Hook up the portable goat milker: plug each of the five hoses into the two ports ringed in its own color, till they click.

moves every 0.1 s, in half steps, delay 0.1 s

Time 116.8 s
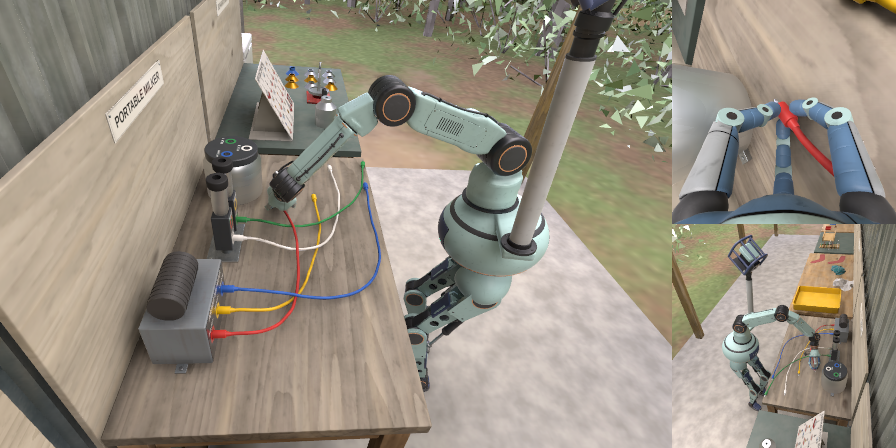C539 R469689505481571568519570432014t500487645i514507646m486507646e543587477

Rt500507496i486492492
hold
hold
hold
R499500498
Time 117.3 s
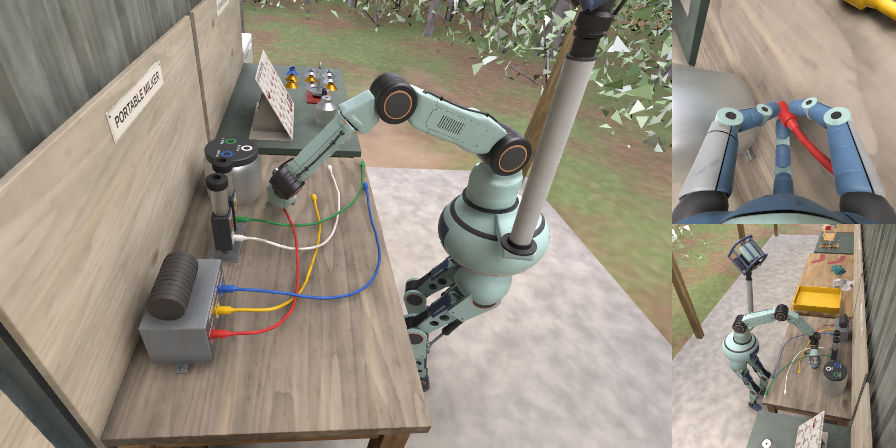C539 R469688505481571568519570432014t500486645i514507646m486506646e544586477

hold
R499500498
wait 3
Rt500507497m515494492
R500492500498498501500t500510496i483491490m518493490
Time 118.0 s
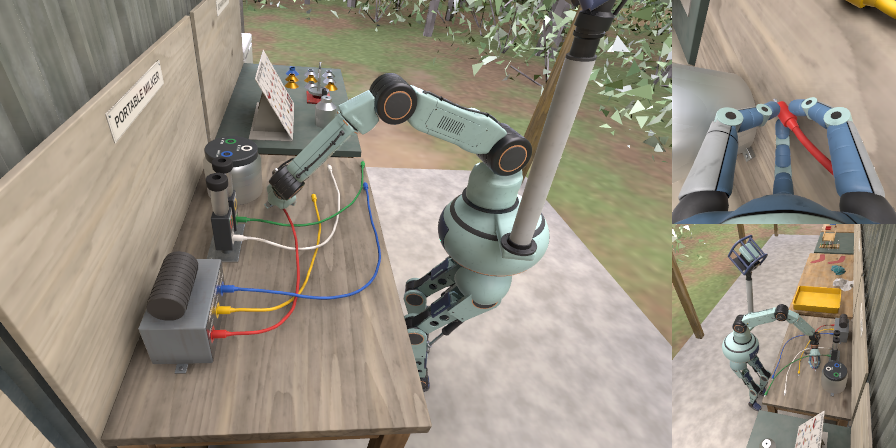C539 R468688505481571568519570432014t500486645i514507646m486506646e544586476

R501470496494494502500t500511495i481490489m519492489
R503450487487486499500m519491488
R503446472477472498500i481490488
R503448458469458500500
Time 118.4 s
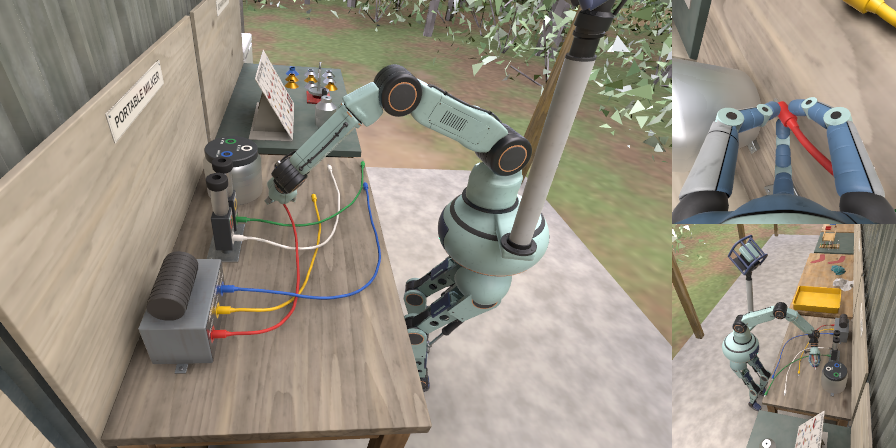C539 R469682504478574563523567430013t500487646i514506646m487506646e547579478

R504454449466452503500
R503460445466452505500
R502464439467452509500
R503468435471450514500
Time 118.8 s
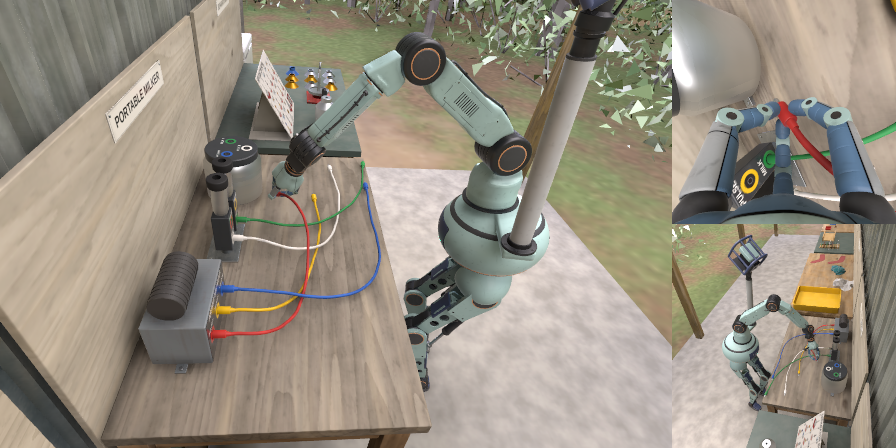C539 R469673492460585534546551428013t500487646i514506646m486506646e557561482

R505474434474450518500
R502480439476456519500
R500490454483470515500
R503500472490482507500
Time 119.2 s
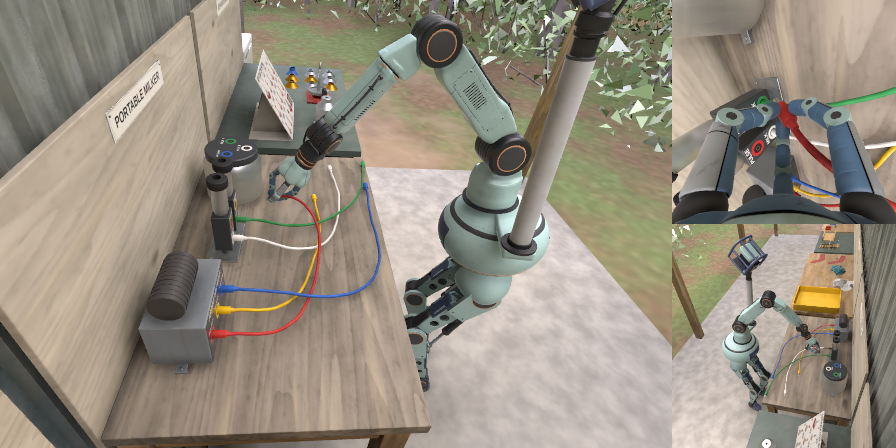C539 R469666478443582500565545438013t500487646i514506645m486506646e565553486

hold
R503504497m520492488
hold
hold
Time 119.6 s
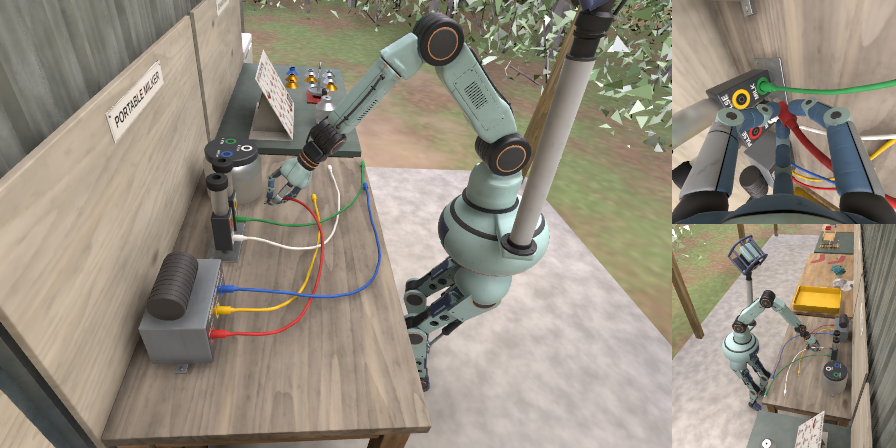C539 R469666474441580492568545442013t500487646i514506646m487506646e565553486

hold
hold
R503500495498498501500
R504502484495492504500
R503502474492484508500
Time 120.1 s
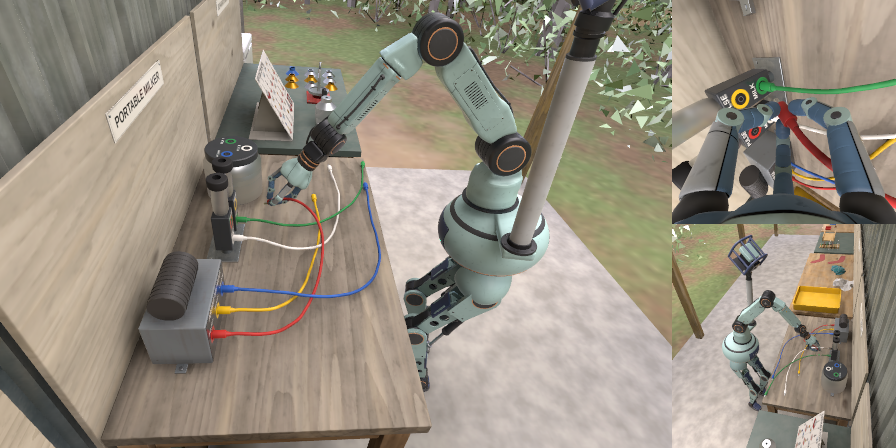C539 R469666473441580492568544442013t500487646i514506646m487506646e565553486

R503500472493482512500
R501498481494488510500
R500498492497494505500
R501500498
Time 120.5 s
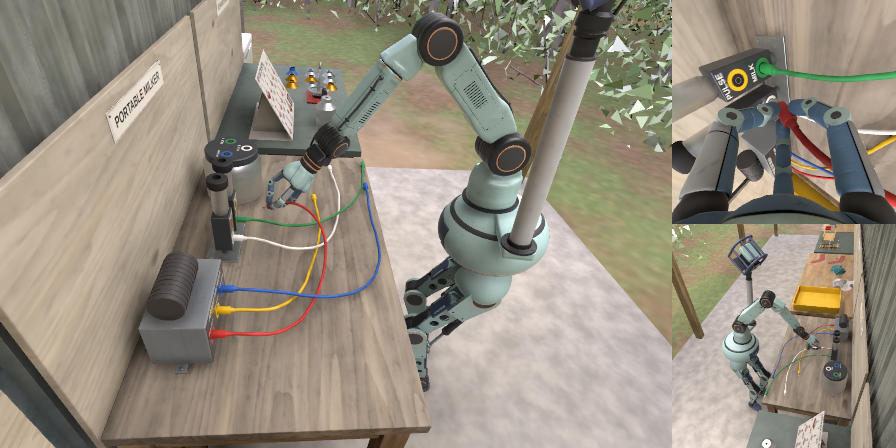C539 R469666468437575481571547447013t500487646i514506646m487506646e565553487

hold
Rt500510496i480491488
hold
R500502485498492507500
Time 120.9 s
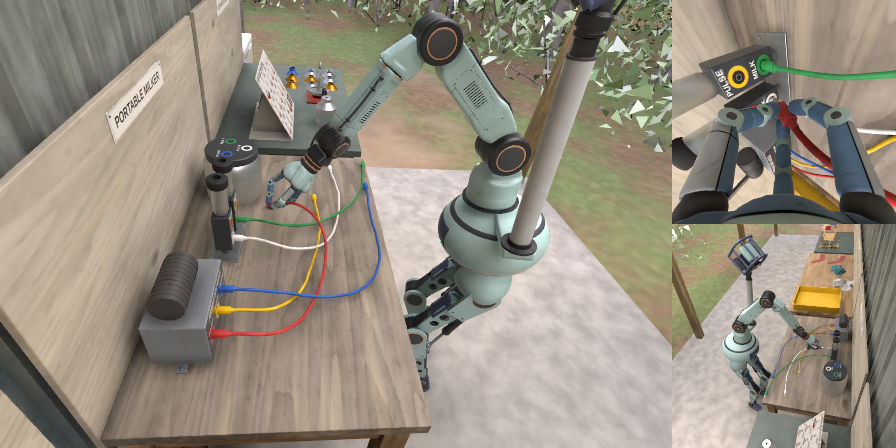C539 R469666468436575481571547448013t500487646i514506646m487506646e565553487

R501504460490480517500
R494508440487472528500
R479510431487468537500
R463512440491474534500
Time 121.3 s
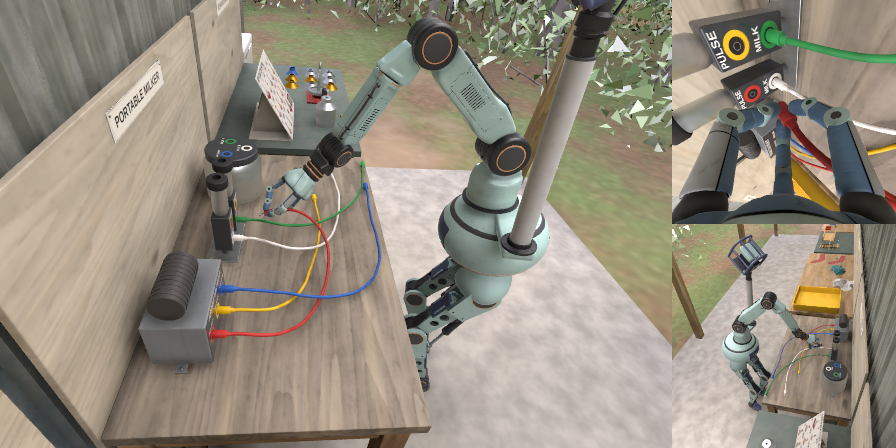C539 R468667458430563466571555455013t500487646i514506646m487506646e563555486

R451510464493486521500
R456506485496494509500
R476502496
R494500500
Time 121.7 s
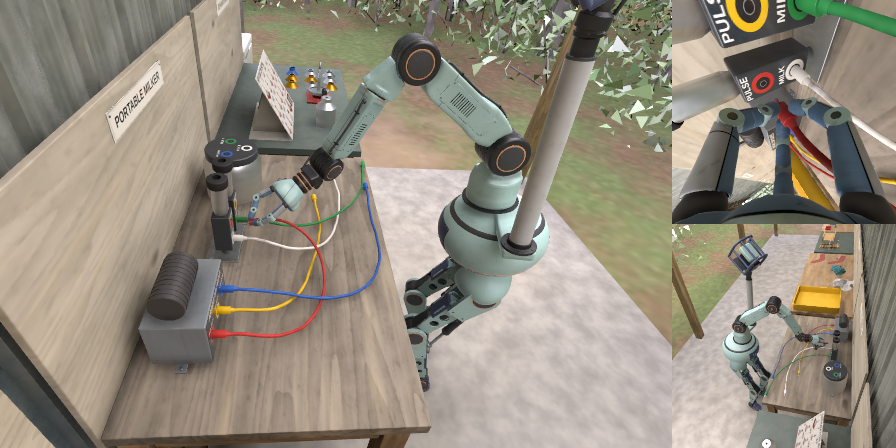C539 R459668451426551456567562460013t500487646i514506646m487506646e555564485

hold
hold
Rt500509495i479491487m521491487
R498500499501504502500
R495500497500514508500
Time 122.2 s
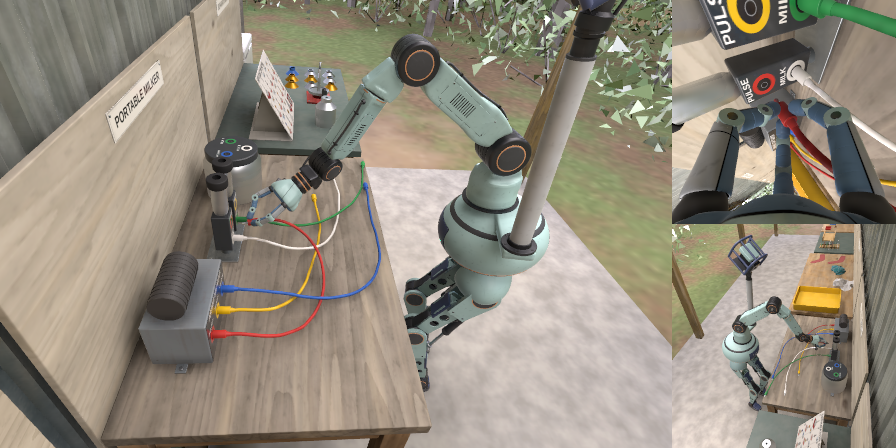C539 R459668451426551456567562460013t500487646i514506646m487506646e554565485

R495504497499522511500
R496506499499526513500
R494504500501522510500
hold
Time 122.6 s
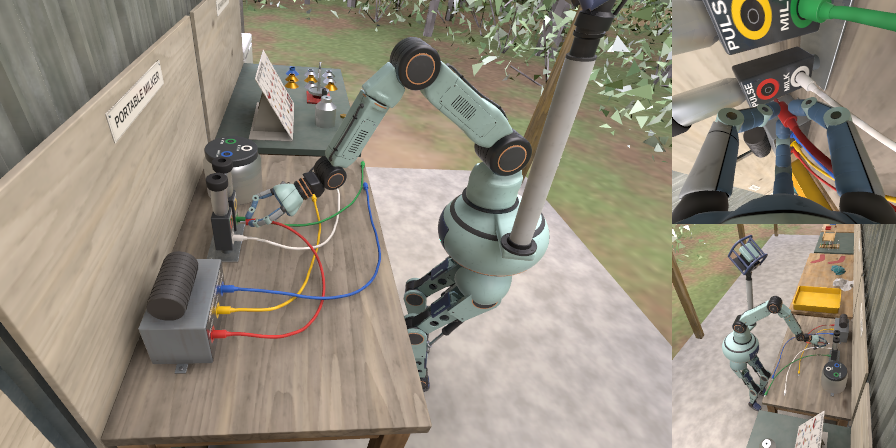C539 R458668450417545467556567451013t500487646i514506645m487506646e554566481

R496500499
R498500501
hold
hold
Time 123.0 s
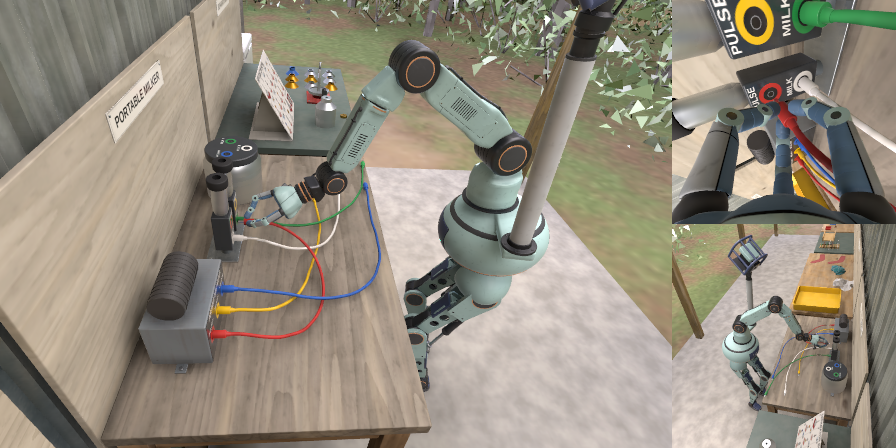C539 R457669450415544471552568448013t500487646i514506645m487506646e553567479

Rt500508497i479492488
hold
R494500500
R486500502500498500500
R482500501500496500500
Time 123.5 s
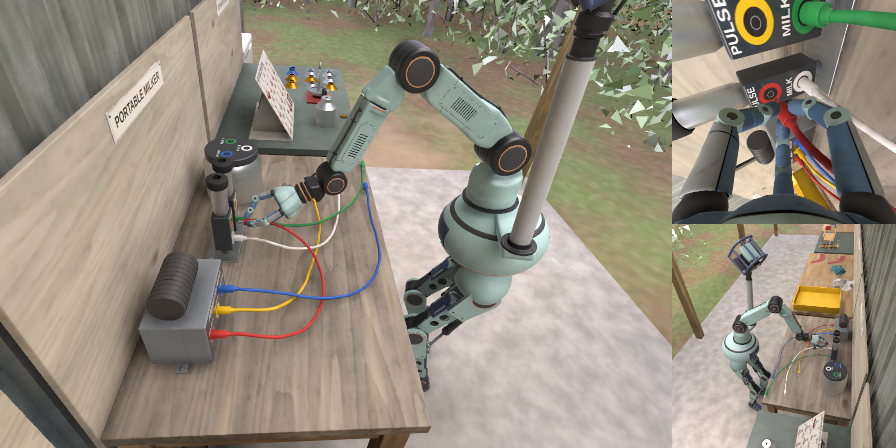C539 R456669450415544471552568448013t500486646i514506645m487506646e553567479

R484500500
R489500497
R492502494
R493502496
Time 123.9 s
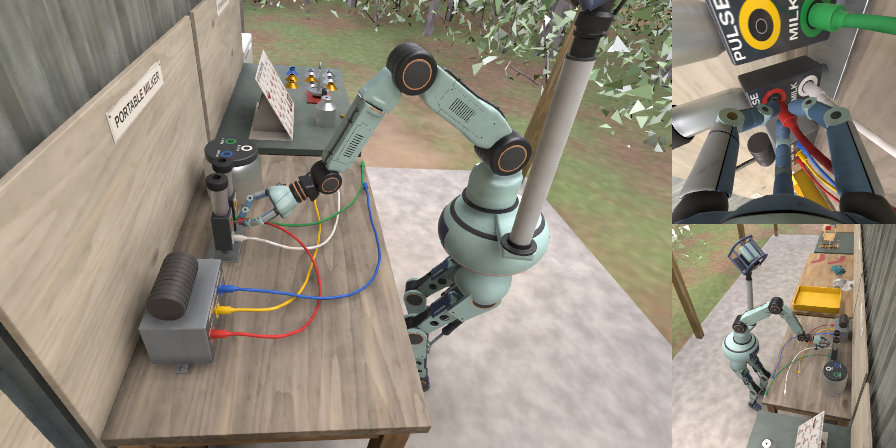C539 R453669450415544470553568449013t500486646i514506645m487506646e552569480

R491500498
hold
R496500501
hold
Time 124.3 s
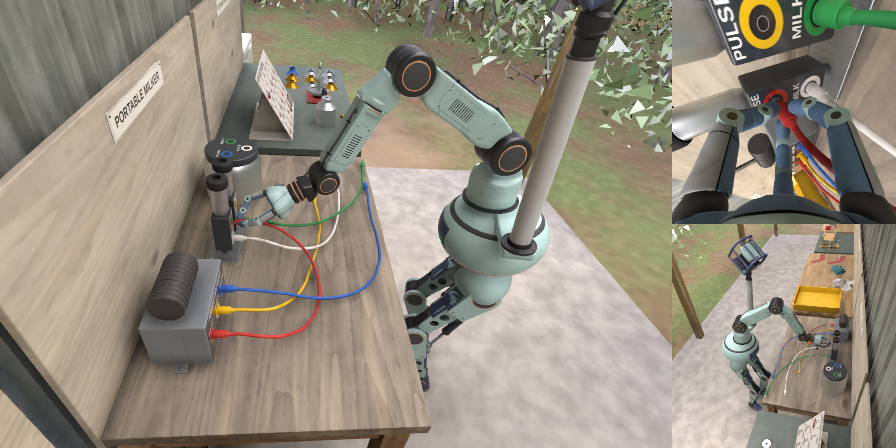C539 R452669450415544470553568449013t500486646i514506645m487506646e552570480

hold
hold
R494500500
R489500499
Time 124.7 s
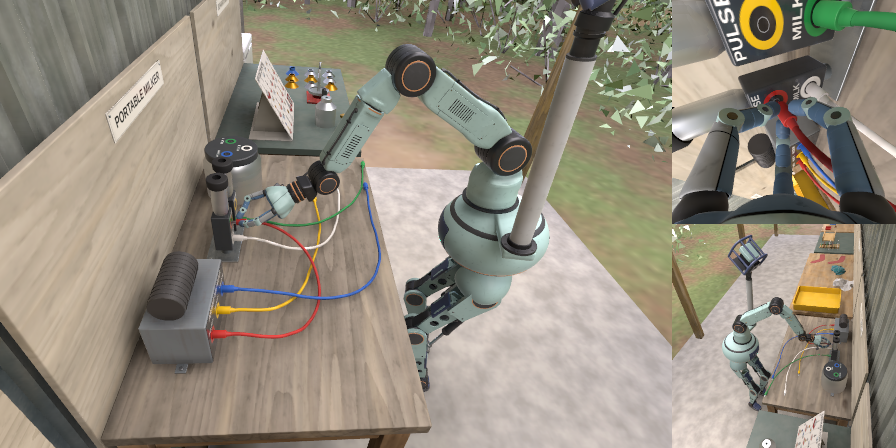C539 R451669450415544470553568449013t500486646i514506645m487506645e552570480

R487500499
R487500499
hold
R489502499
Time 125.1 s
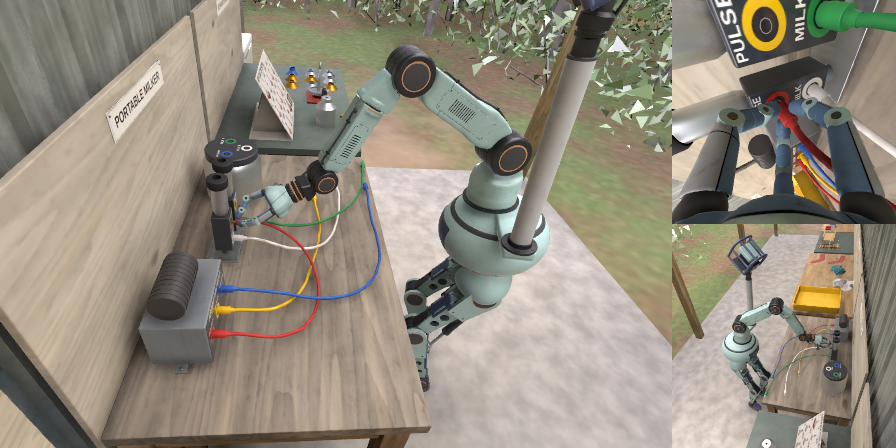C539 R451669450415544470553568449013t500487646i514507645m487507645e551570480

hold
hold
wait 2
R492500500
hold
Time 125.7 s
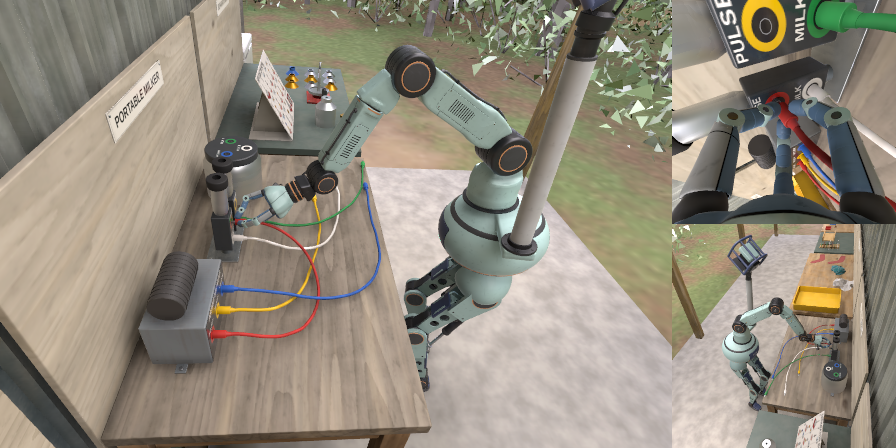C539 R450669450415544469553568449013t500487646i514507646m487507645e551570480

R492504500
R493504498
R495502497
R495500497i478492487m520490487
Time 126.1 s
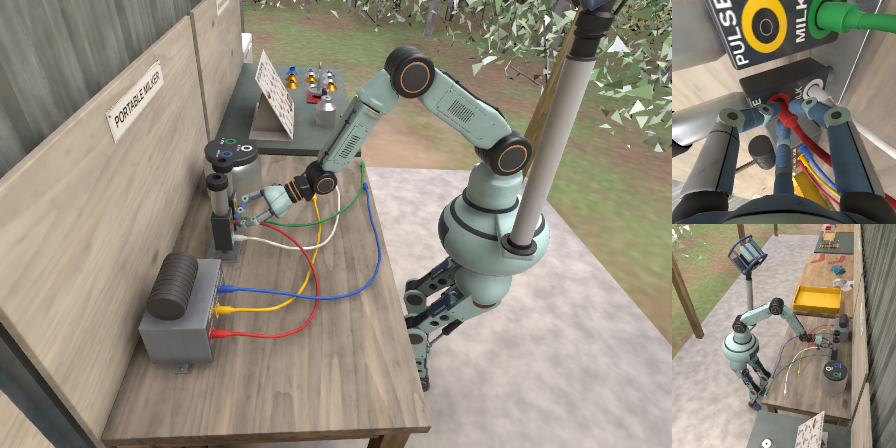C539 R450669450415543469553568449013t500487646i514507646m487507645e551571480

hold
R496498499
hold
R494502500
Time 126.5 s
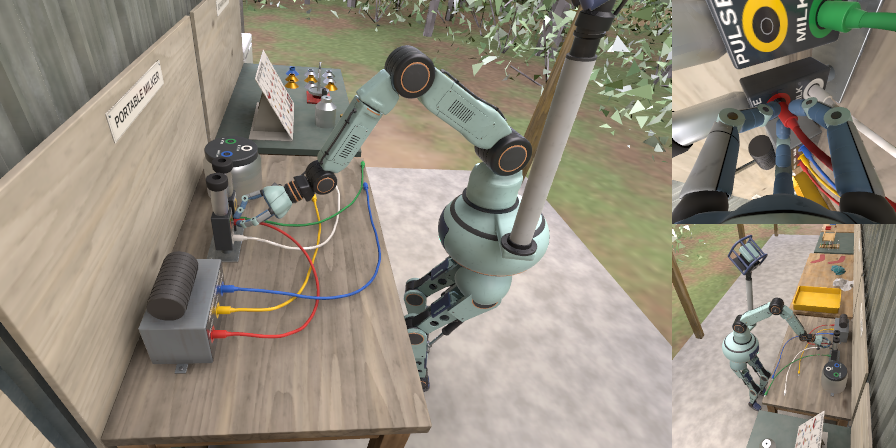C539 R450669450415544470553568449013t500487646i514507646m487506645e551570480

hold
hold
R499502498500504508500t500506498i483494491m516492491
R504502499500508516500t500502499i494498497m506497497
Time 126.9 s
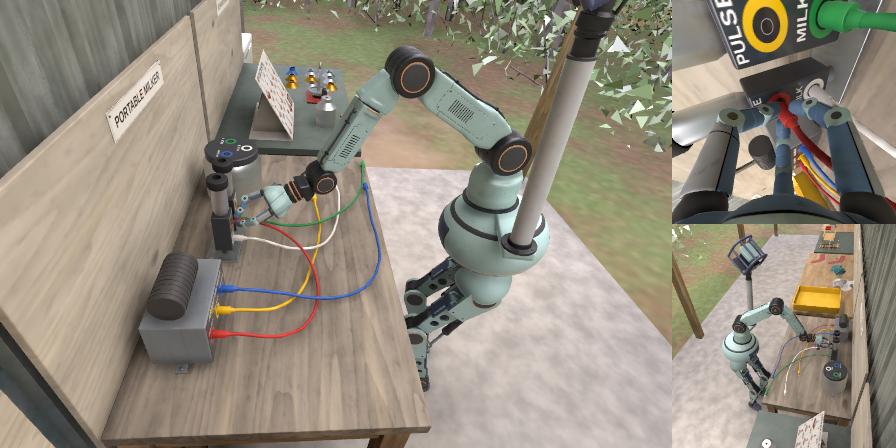C539 R450669450415544470553568449013t500487646i514507646m487507645e551571480

R504504499500510521500t500499500i501501500m499501500
R502502499500510521500t500497500i503502500m498502500
R504502499500510521500t500495500i504502500m496502500
R506504498500510521500t500492500i505504500m494504500
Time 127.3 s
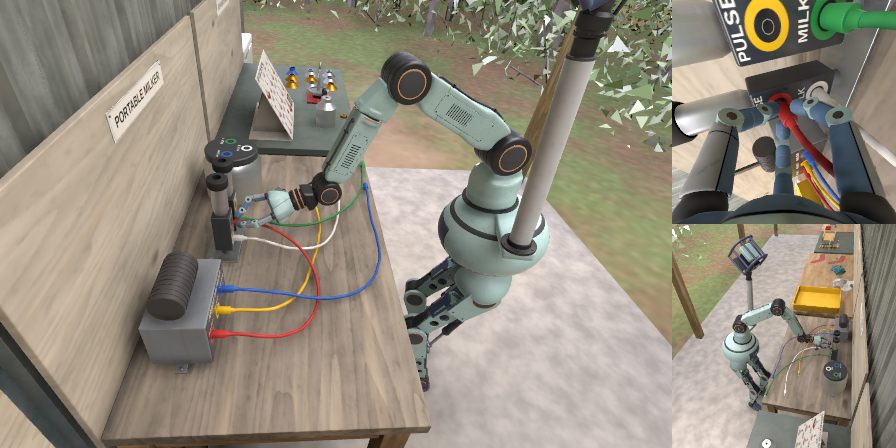C539 R450669450408531475540574446017t500486646i516508646m485508646e549574477

R510506497502508520500m495503500
R512508497502508520500i501502500m498502500
R510506497500508516500m500501501
R506506498499506511500i499500501m500501501
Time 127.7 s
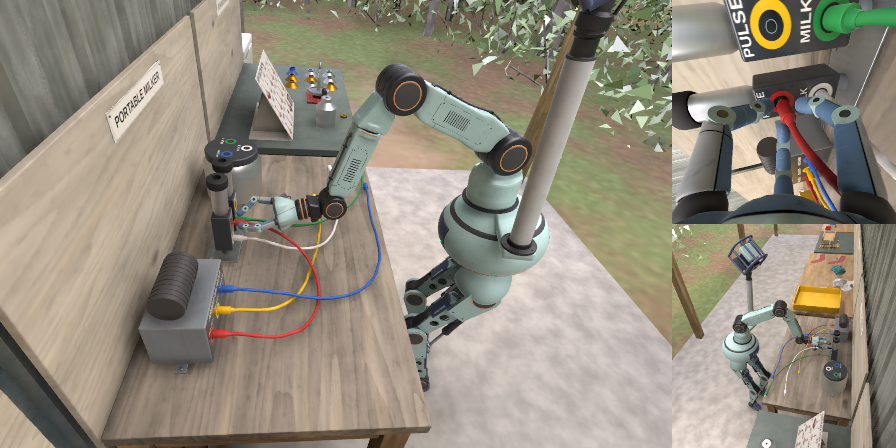C539 R452670449403517481525579444030t500478646i521512646m480511646e547580473

Rt500499500
R501500498501500502500
hold
R500500500
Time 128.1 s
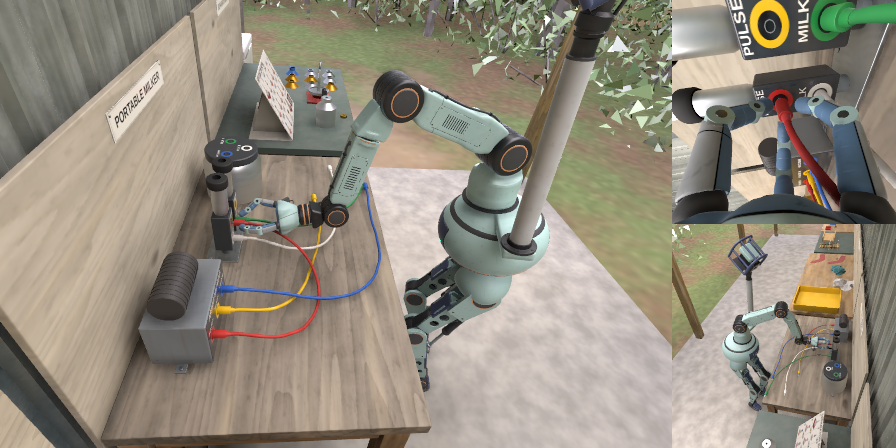C539 R453670449402512484519580443030t500477646i520512647m480512647e546583472

Rt500504501i495497500m505497500
hold
Rt500505500i495497500
Rt500506500i494497500m505497500
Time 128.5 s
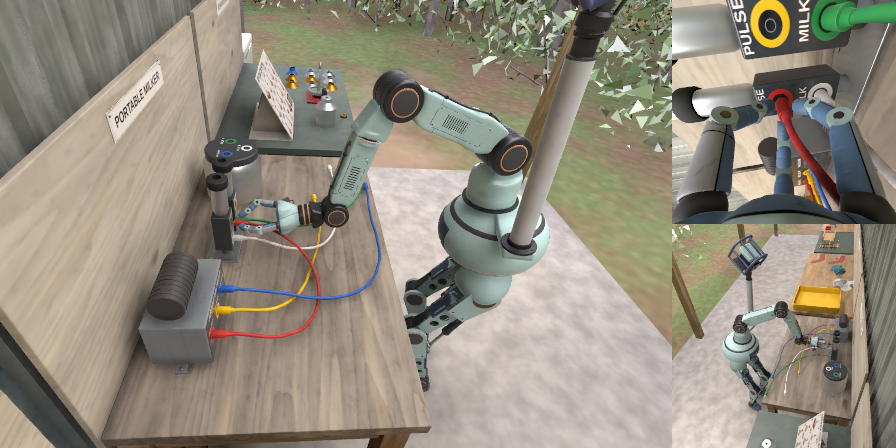C539 R453670449402512484519580443022t500480647i516509647m484509647e546583472

Rt500506500i495497500m505497500
Rt500506500i499499499m505497500
Rt500506499m501500499
Rt500513493i481489489m517491490
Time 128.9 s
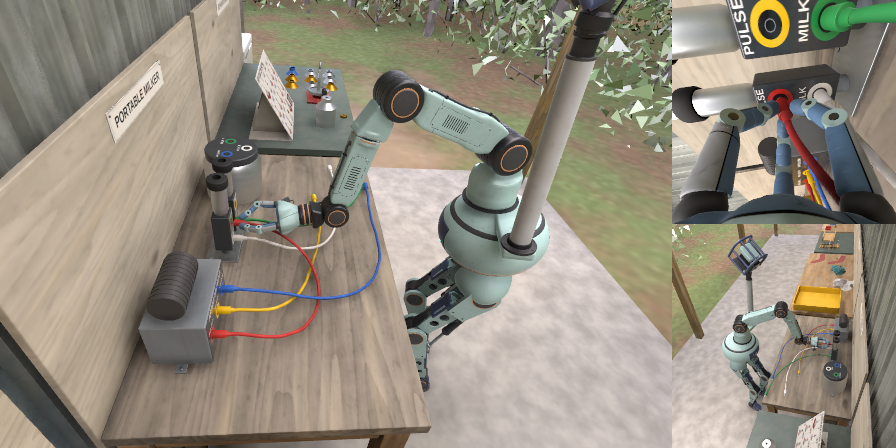C539 R453670449402512484519580443015t500486648i515508648m487508648e546583472

Rt500521487i469482478m528484479
Rt500523485i467481475m530482476
hold
Rt500522486
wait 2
R498496499501500489500
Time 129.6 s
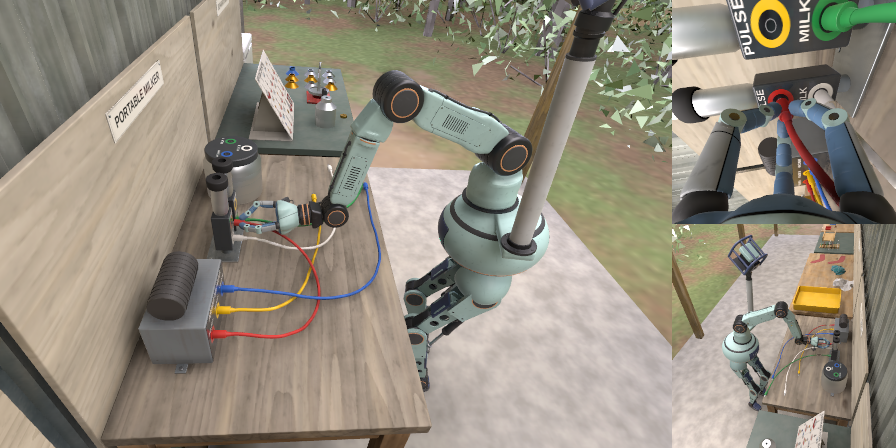C539 R452670449402512484519580443011t500488646i513507647m488507646e546583472

R494492500500500479500
R487492499500500484500t500523485i466482474m531482475
R481496499t500526482i463480469m534481470
R475500499t500528480i461478464m537479466
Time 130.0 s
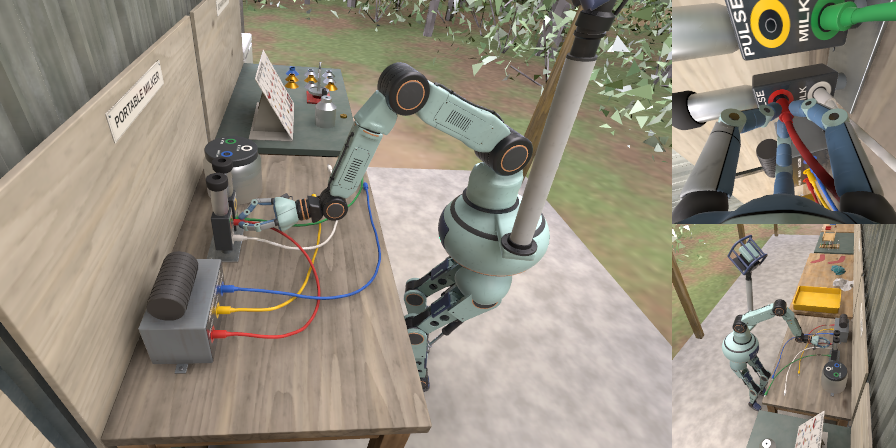C539 R452669449403521484526578444011t500489646i513508647m488507646e548578472

R470500498t500528479i460476461m538477463
R468500498t500528479i460476462m537477464
R466500497t500528480
R464500498
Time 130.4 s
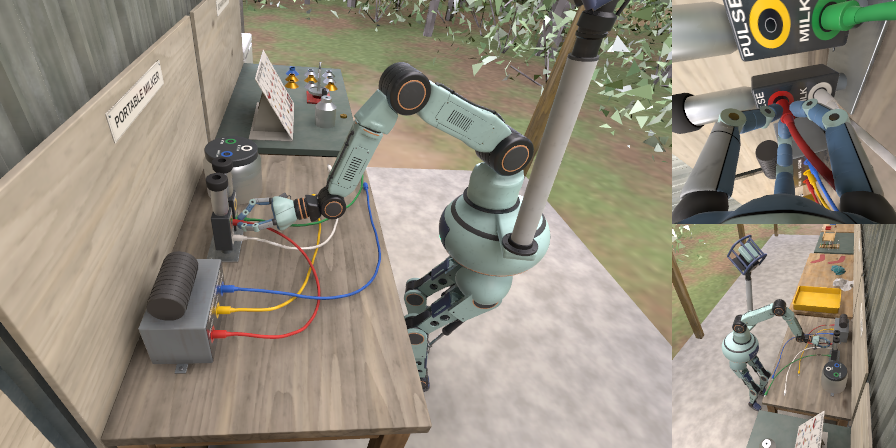C539 R451669449404522484528578444010t500490644i513509647m489508646e548579473

hold
R483502499
R493502498
R493502498
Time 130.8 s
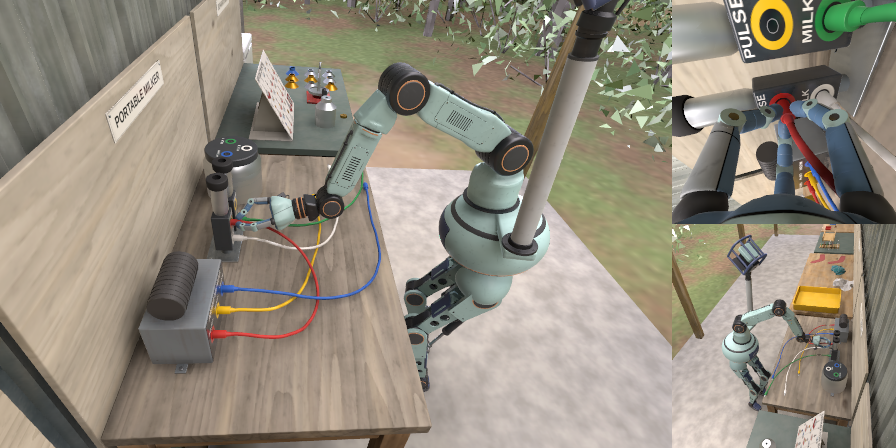C539 R450669449404522484528578444010t500490644i513509647m489508645e548579473

hold
hold
R496500499t500522486i467481474m530482476
R500500500t500508496i487492494m512493494
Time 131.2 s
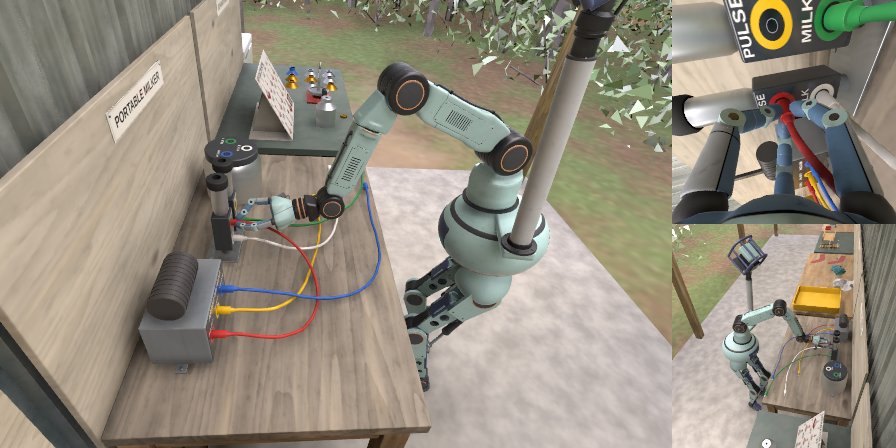C539 R450669449404522484527578444010t500490644i513508647m489508645e548578473

R502500499t500499500i501500500m499500500
Rt500497500i502502500m498501500
Rt500496499i504503499m496502499
R503498503t500488501i508505499m491505500
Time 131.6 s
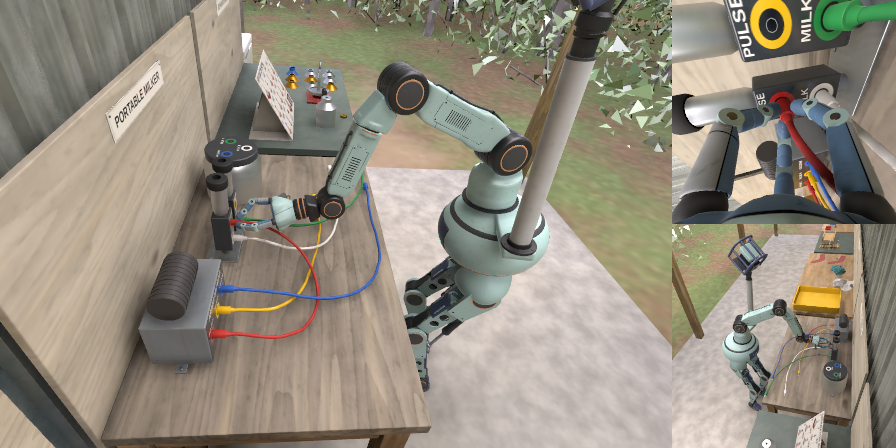C539 R450669449404522484527578444015t500487645i515509648m487509646e548578472

R516484514t500488501m491505500
R536466532t500492502i505502500m494503501
R557456555496502493500i501500500
R570458574491504484500
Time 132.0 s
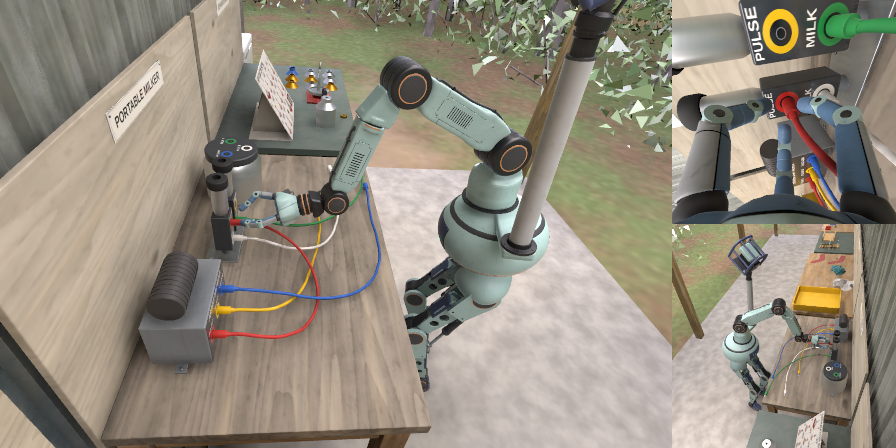C539 R454666452404522484527578444035t500475646i522514647m478513646e550574475

R578466588486504473500m500499500
R583478595480506464500
R584488599478510458500
R582494602480514458500t500503500i497498500m504498500
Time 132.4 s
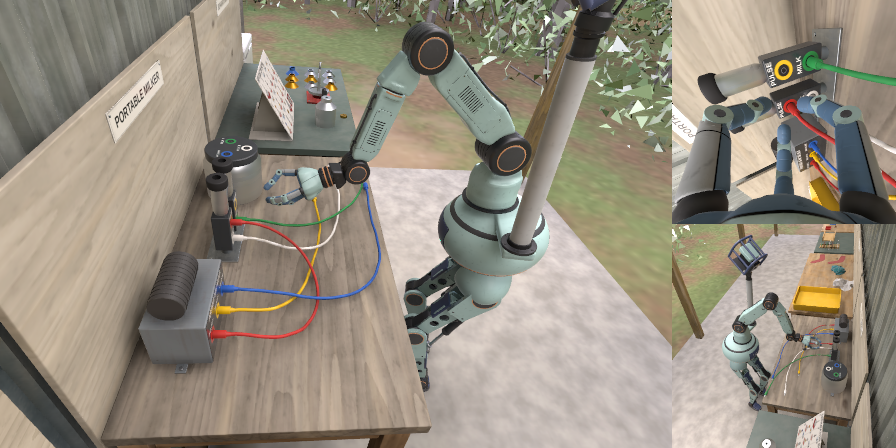C539 R471659471409538484539566435035t500475647i522513647m478513647e562556487

R582496602482520459500t500504498i495497498m504498498
R583496604485524461500t500503500i497498500m503498500
R583496604490526463500t500504499i496497499m504498499
R583498604494528464500t500500501i500500501m500500501
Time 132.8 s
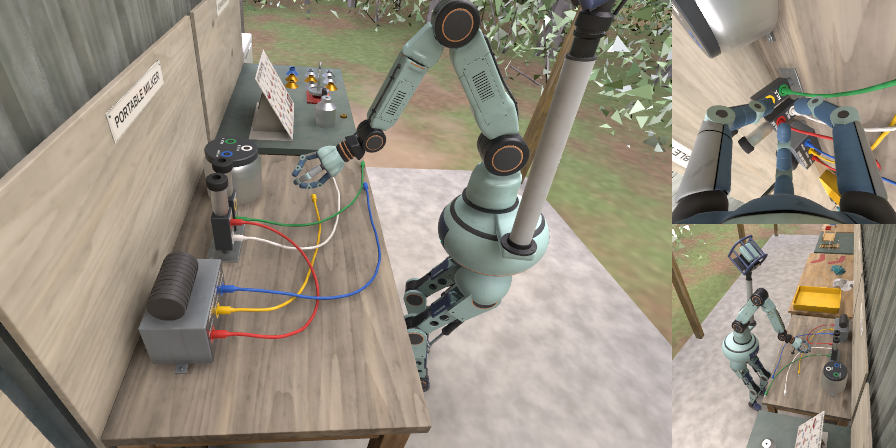C539 R489658493422561489545544422027t500478646i518511646m481511646e577543497

R582500602499532465500t500503499i495497498m504498498
R580500602501536466500t500499501i501501501m499500501
R580504602505538467500
R577508597508536469500m498501501
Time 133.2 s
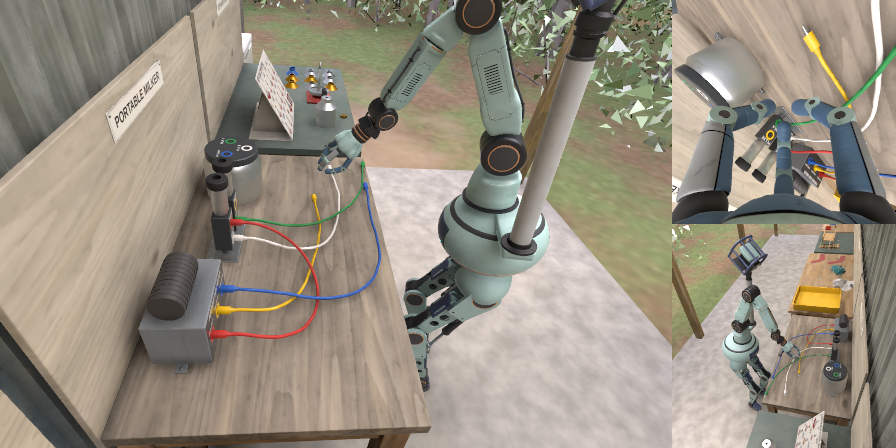C539 R507659516438578503535532412022t500480646i516509646m483510645e590536500

R554506568508526477500t500499500
R530504539504516484500i501500500
R517502524503510489500
R515502523504508493500
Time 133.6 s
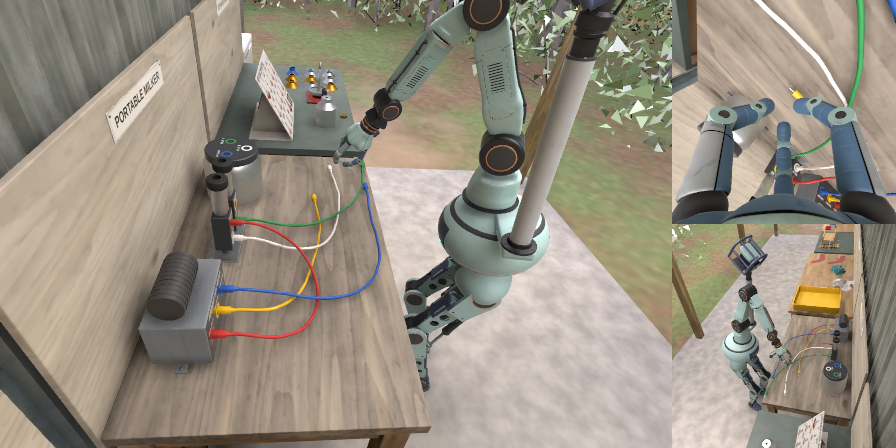C539 R519661531454587517523531408026t500479647i518511647m482510646e594535501

R517502522504508493500
R517504522505510495500
R517504522505510495500
R516504520507508494500
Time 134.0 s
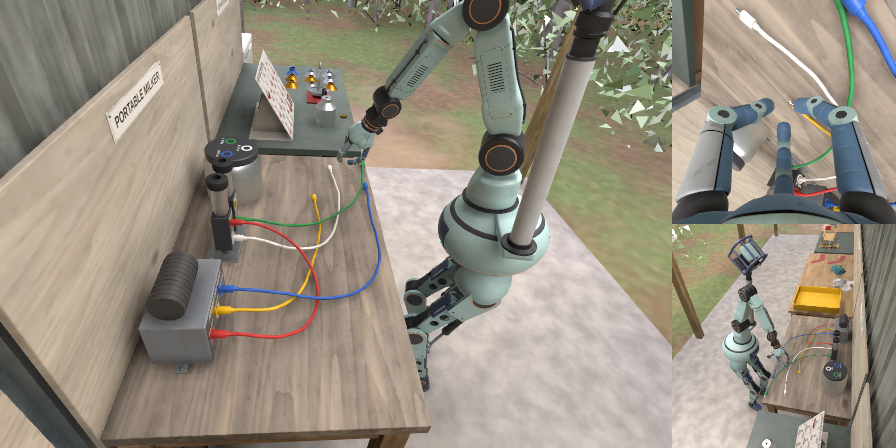C539 R523661536460589522519531407027t500479647i519511647m481510646e594535502

R520506526506510492500
R539516549510520485500
R558528573516530477500
R565538584519532472500
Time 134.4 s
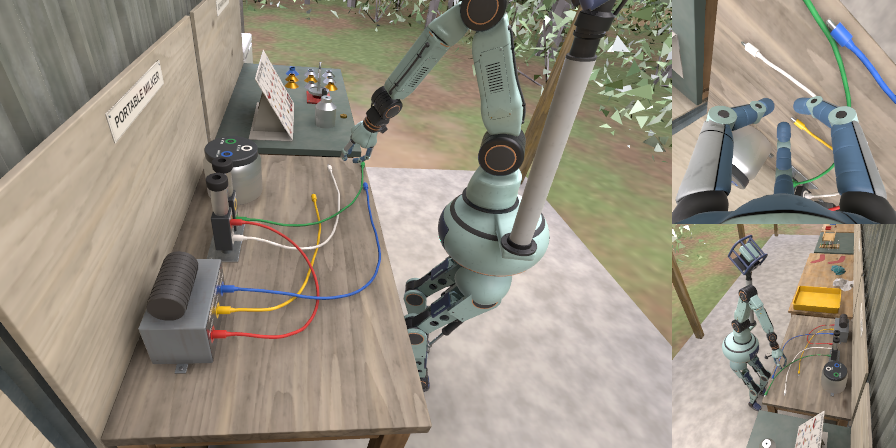C539 R529663543469590530512535407027t500479647i519511647m481511646e593535504

R560546583519530472500
R546556570516524477500
R531562554509518481500
R518560536505512488500
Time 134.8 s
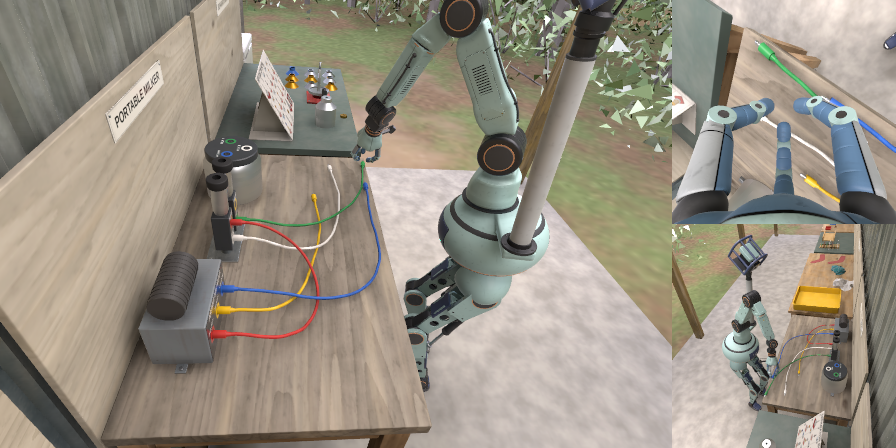C539 R542673561494589546500546411027t500479647i519511647m481511646e583542511

R508548521
R502530508
R501512502
hold
